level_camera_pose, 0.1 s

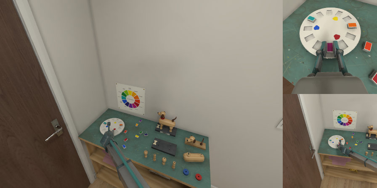R -272 858 785, -10 56 83, 99 0 12, 19. Base. Camera 894, 0 51 86, 100 0 0
R432715446490556583599500512019 B500500500

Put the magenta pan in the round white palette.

R432715446490556583599500512031
